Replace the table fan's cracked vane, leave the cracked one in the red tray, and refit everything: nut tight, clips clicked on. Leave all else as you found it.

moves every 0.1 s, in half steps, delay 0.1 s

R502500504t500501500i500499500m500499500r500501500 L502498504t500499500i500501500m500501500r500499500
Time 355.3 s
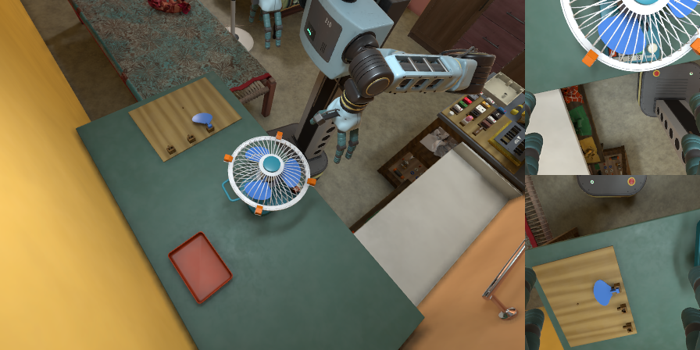C563 R515634446500600500541500409112t519434631i519566631m481566631r481434631e523575523 L562639350500600500458500591112t519566631i519434631m481434631r481566631e633597374

R502506504t500512500i500488500m500488500r500512500 L502506504t500488500i500512500m500512500r500488500
R502518504 L500516504
R500520504t500511500i500489500m500489500r500511500 L500520504t500489500i500511500m500511500r500489500
Rt500510499i500490499m500490499r500510499 Lt500489500i500511500m500511500r500489500
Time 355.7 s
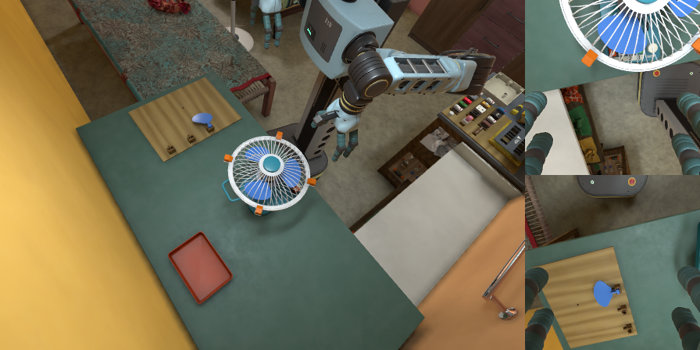C563 R516636446500600500541500409095t519445631i519556632m481556632r481444632e523575523 L562641350501600500458500591095t519555631i519444631m481444631r481556631e633598374

Rt500511500i500490500m500490500r500510500 Lt500489500i500511500m500511500r500489500
Rt500511500i500489500m500489500r500511500 Lt500489500i500511500m500511500r500489500
R502500504t500512500i500489500m500489500r500511500 Lt500489500i500511500m500511500r500489500
Rt500512500i500489500m500489500r500511500 Lt500489500i500511500m500511500r500489500
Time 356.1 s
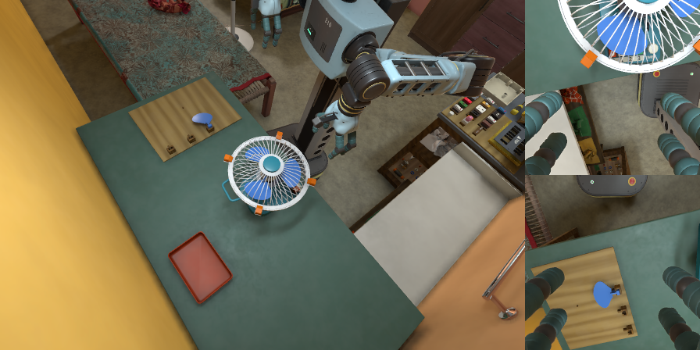C563 R515637447500600500541500409071t519457631i519545631m481545631r481455631e522575523 L562642350500600500458500591071t519543631i519456631m481456631r481545631e634598373

Rt500512500i500489500m500489500r500511500 Lt500489500i500511500m500511500r500489500
Rt500512500i500489500m500489500r500511500 Lt500488500i500511500m500511500r500489500
Rt500507500i500488500m500488500r500512500 L502498504t500489500i500512500m500512500r500488500
Rt500505500i500489500m500489500r500511500 Lt500494500i500511500m500511500r500489500
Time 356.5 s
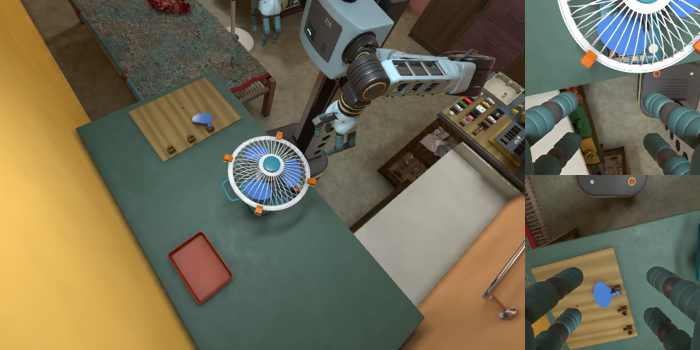C563 R516637446500600500541500409044t519472631i519532632m481532632r481468632e522575523 L562642350500600500458500591045t519529632i519468632m481468632r481532632e634598373

Rt500504500i500494500m500494500r500506500 Lt500496499i500506499m500506499r500494499
Rt500505499i500494498m500494498r500506498 Lt500496499i500505499m500505499r500495499
Rt500513497i500483495m500483495r500517495 Lt500499500i500502500m500502500r500498500
Rt500501500i500499500m500499500r500501500 Li500501500m500501500r500499500
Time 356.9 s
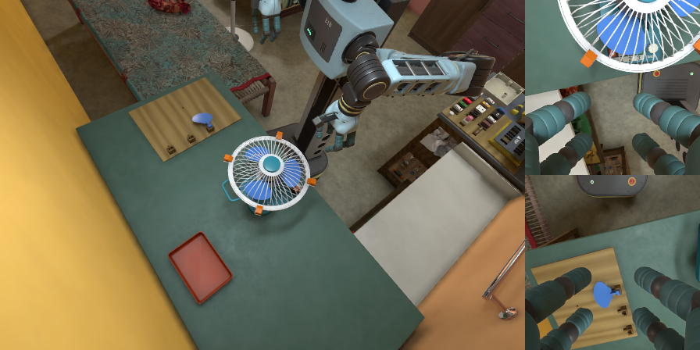C563 R516637446500600500541500409029t519478631i519523631m481523631r481477631e522575523 L562642350500600500458500591030t519522631i519476631m481476631r481524631e634598373

Rt500497501 B500501500
B501506502
R502498504 B503514506
B504524511
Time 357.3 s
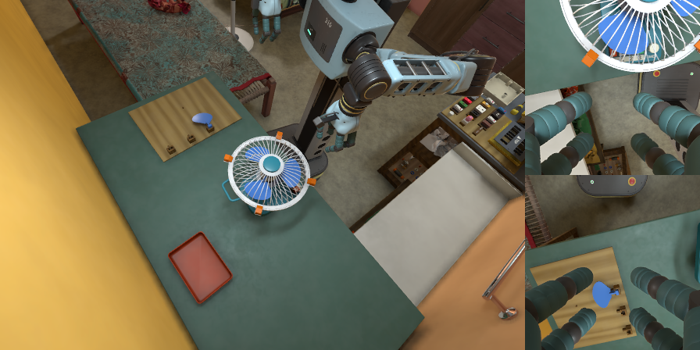C563 R516637445500600500542500409028t519477631i519522631m481522631r481478631e522575522 L563642349500600500458501591030t519523631i519477631m481477631r481523631e634598373

B506534515
B507542518
B508548521
B508552523
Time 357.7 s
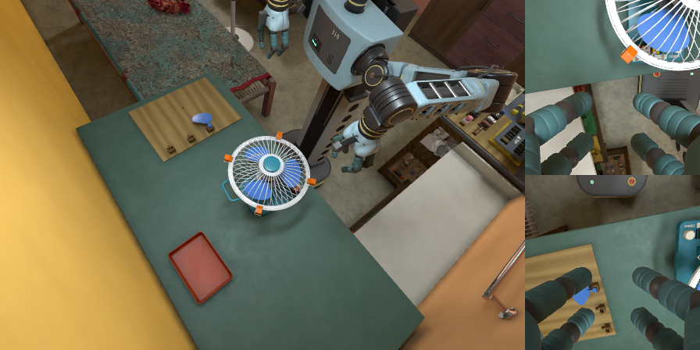C563 R522637426500600500546500411030t519477631i519523631m481523631r481477631e524575505 L573642332501600500454500589030t519523631i519477631m481477631r481523631e642598361

B509555524
B509557524
B509557524
B509554524
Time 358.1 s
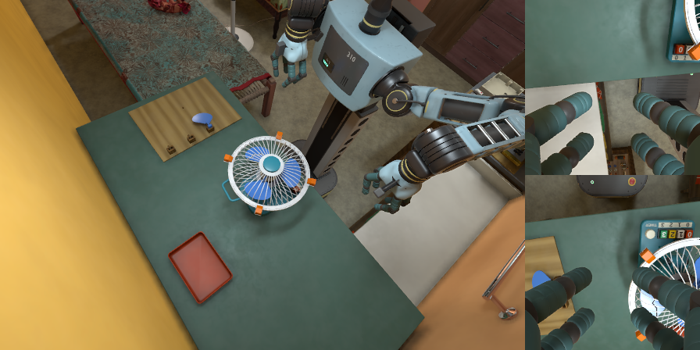C563 R534637397500600500552500415030t519477631i519523631m481523631r481477631e530575477 L592642307500600500447500585030t519523631i519477631m481477631r481523631e658598342

B508550522
B507545520
B506538516
B505530513
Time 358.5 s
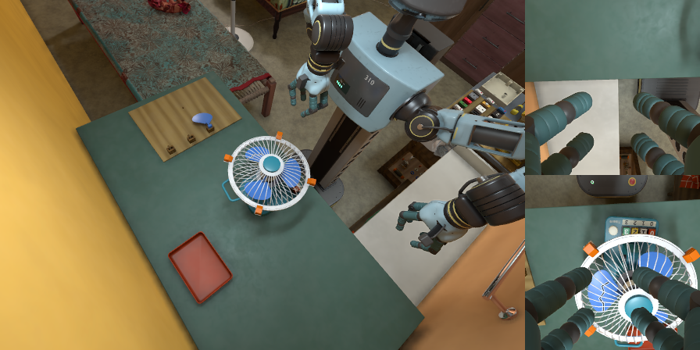C563 R546637372500600500558500418030t519477631i519523631m481523631r481477631e537575451 L609642286500600500442500581030t519523631i519477631m481477631r481523631e674598325

B504521509
B502511505
hold
hold
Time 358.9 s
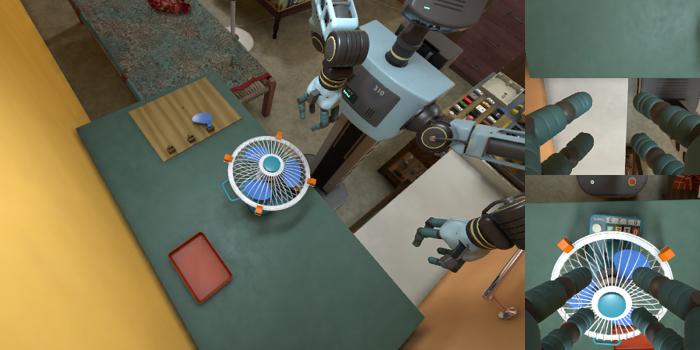C563 R550637363500600500560500420030t519477631i519523631m481523631r481477631e540575440 L616642278500600500440500580030t519523631i519477631m481477631r481523631e681598317

hold
hold
hold
hold
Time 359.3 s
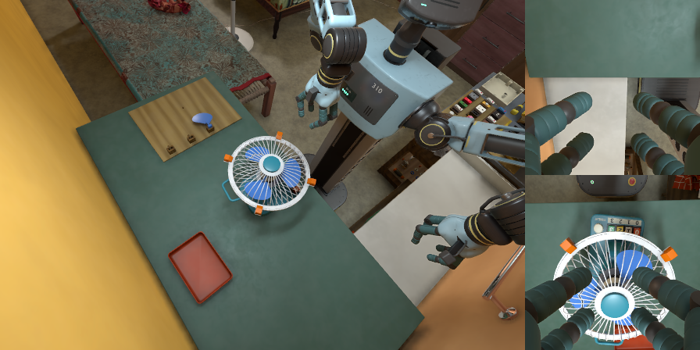C563 R550637364500600500560500420030t519477631i519523631m481523631r481477631e540575440 L615642280500600500440500580030t519523631i519477631m481477631r481523631e681598318

hold
hold
hold
hold
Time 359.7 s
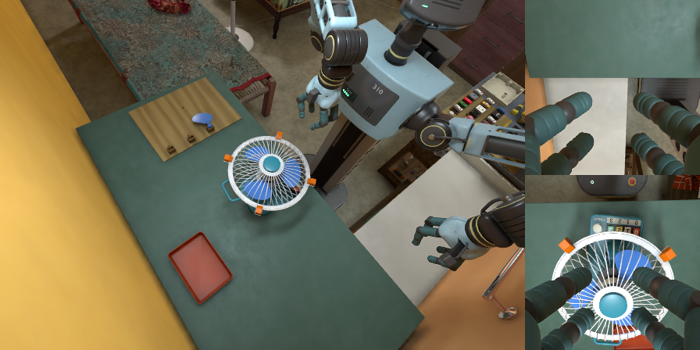C563 R550637364500600500560500420030t519477631i519523631m481523631r481477631e540575440 L615642279500600500440500580030t519523631i519477631m481477631r481523631e681598318

hold
hold
L495500507502498502500
L481506514505494510500
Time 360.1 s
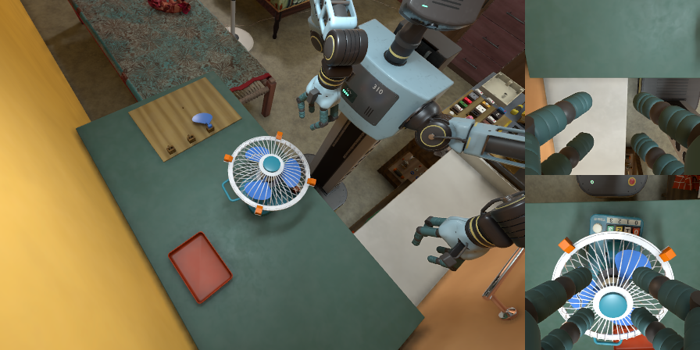C563 R550637364500600500560500420030t519477631i519523631m481523631r481477631e540575440 L616642279500600500440500580030t519523631i519477631m481477631r481523631e681598317

L463514526512488519500e501508494
L440522541521480530500e501512492
L418524557534468538500e501516488
L397518572547456547500e502522484
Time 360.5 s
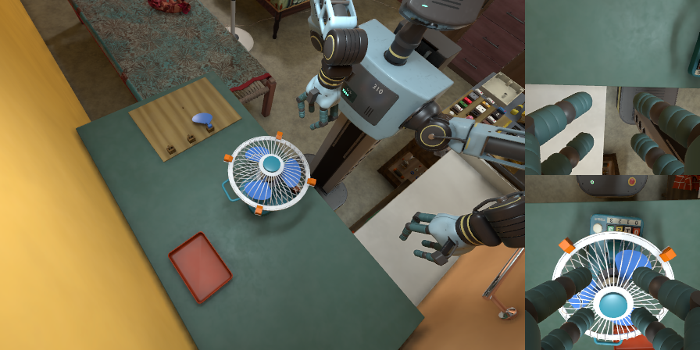C563 R550637364500600500560500420030t519477631i519523631m481523631r481477631e540575440 L608645284488599508434486574030t519523631i519477631m481477631r481523631e681599317

L379508586564444551500e504528481
L367490593582430553500e504534477
L359468594602418551500e503540475
L360446584626406545500e505546475
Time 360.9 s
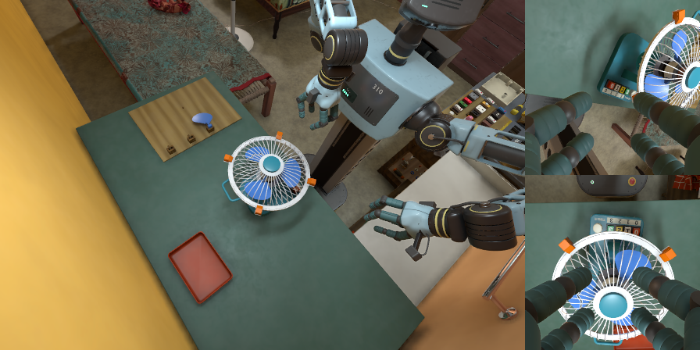C563 R550637364500600500560500420030t519477631i519523631m481523631r481477631e540575440 L585646299452581533426442534030t519523631i519477631m481477631r481523631e681603313

L368432561648396532500
L380428525673390519500
L396440485694388505500
L414466447712390493500
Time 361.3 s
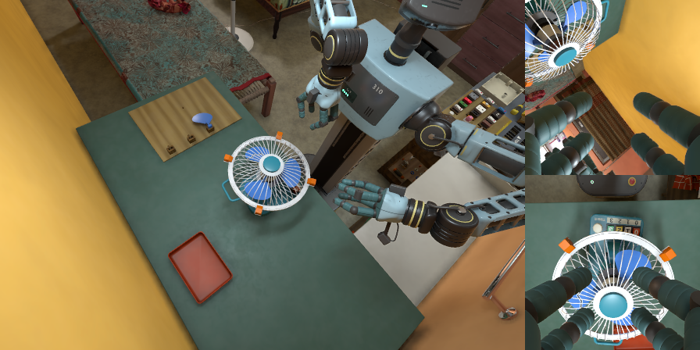C563 R550637364500600500560500420030t519477631i519523631m481523631r481477631e540575440 L561634308414531541449446433030t519523631i519477631m481477631r481523631e681611309

L437506418726394483500
L457544404733398479500
L470574411735406476500
L470584443723418478500
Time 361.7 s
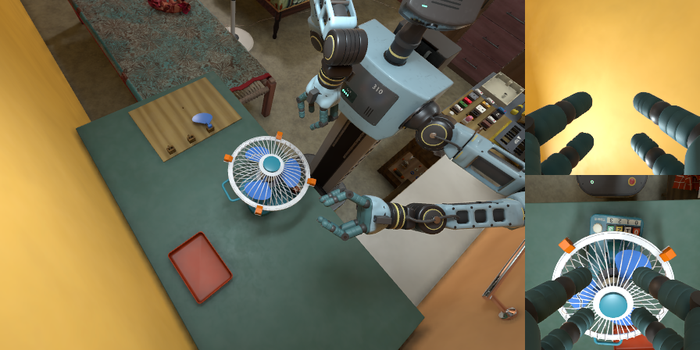C563 R550637364500600500560500420030t519477631i519523631m481523631r481477631e540575440 L550634292400508498506567426030t519523631i519477631m481477631r481523631e680622304

Re500500498 L463578490700432474500e435596457
L458568541675448467500e415572455
L458556591652462457500e397542457
L470550628629472446500e389520462
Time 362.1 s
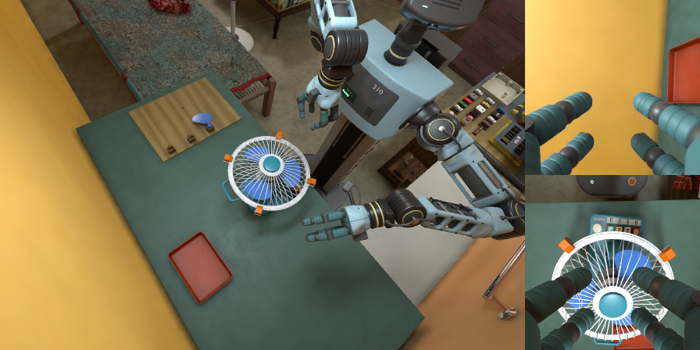C563 R550637364500600500560500420030t519477631i519523631m481523631r481477631e540575440 L544649289408537484528586542030t519523631i519477631m481477631r481523631e671639297

L488540650605478434500e384496468
L513530654582482425500e389474474
Re500500498 L538520645560482419500e392456484
Re500504496 L558512624539482417500e401444493
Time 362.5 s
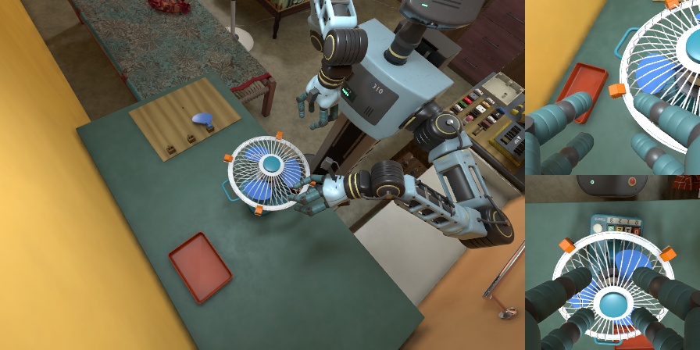C563 R550637364500600500560500420030t519477631i519523631m481523631r481477631e540575440 L542657315431572508540529587030t519523631i519477631m481477631r481523631e652640291

L569504601519482419500e411438500
L575498578506482425500e420430509
L575492556495482434500e435434513
L571486539488482443500e449436516
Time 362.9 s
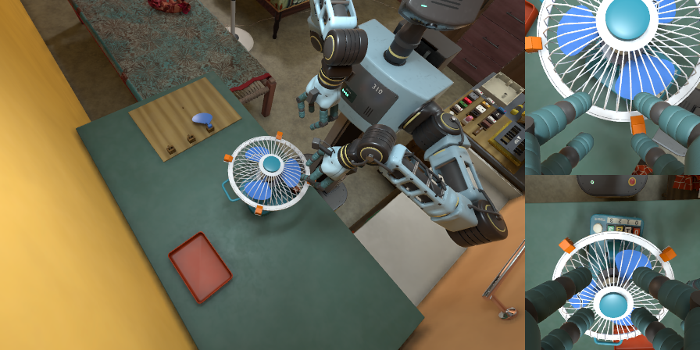C563 R550637364500600500560500420030t519477631i519523631m481523631r481477631e540575440 L555658332470595512536499593030t519523631i519477631m481477631r481523631e637629290

L561484526485484453500e460446516
L548484515484486466500
L535486508487490475500
L521490506492494485500
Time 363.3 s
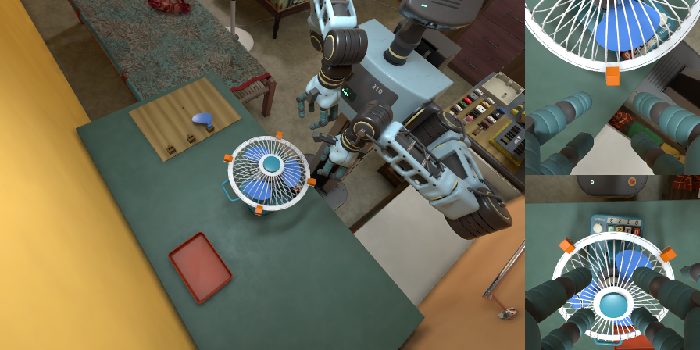C563 R550637364500600500560500420030t519477631i519523631m481523631r481477631e540575440 L566656336495600502526499596030t519523631i519477631m481477631r481523631e629619293

hold
hold
hold
hold
R504500502498498496500
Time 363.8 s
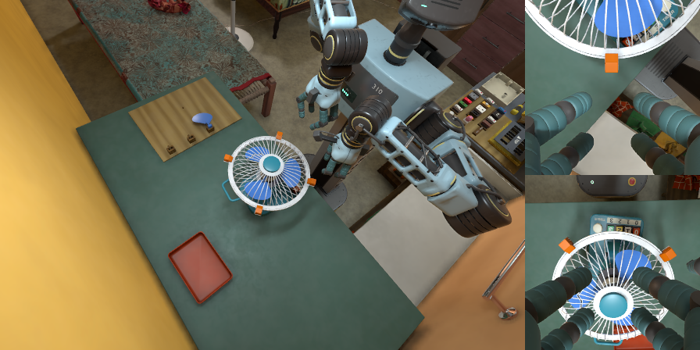C563 R550637364500600500560500420030t519477631i519523631m481523631r481477631e540575440 L567655336500600500525500597030t519523631i519477631m481477631r481523631e627618294

R514502498497492490500
R526506495492484483500
R537506490487476471500
R547504487482468462500
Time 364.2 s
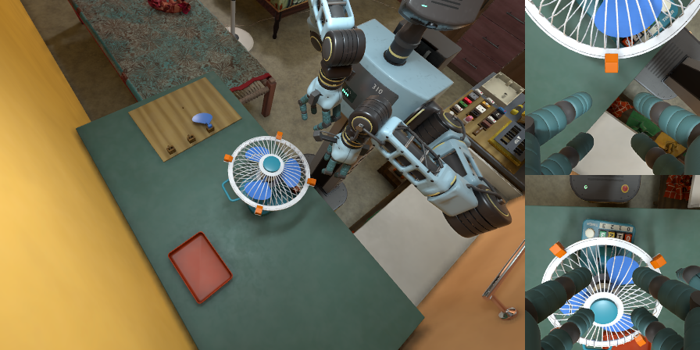C563 R553638363507600498564494424030t519477631i519523631m481523631r481477631e538576440 L567655336500600500525500597030t519523631i519477631m481477631r481523631e627618294

R557498484475462452500
R565490483466458445500
R566474481455458437500
R562456481444460432500
